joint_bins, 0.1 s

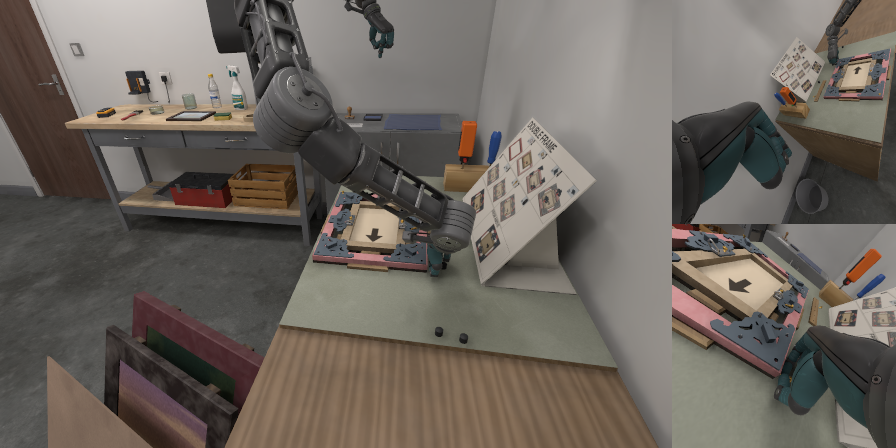R joints 8 52 -38 67 -74 51 79, 381 -399 847, 0 0 -100, 27 96 0, 0, tips 18 36 105, 19 50 107, 7 45 65, -10 42 58. L joints 39 109 -53 122 127 -45 -55, 380 401 1247, 0 0 -100, -58 82 0, 0, tips 21 -44 80, 17 -48 125, 6 -44 75, -10 -40 66. Torso joints 600. Base. Camera 133 -1050 1392, 3 86 -52, 100 -6 -5

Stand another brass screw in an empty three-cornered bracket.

128 129 128 130 128 128 129 0 128 128 128 128 128 128 128 128 128 128 128 128 128 128 128 128 128 128 128 0 128 128 128 128 128 128 128 128 128 128 128 128 128 128 128 128
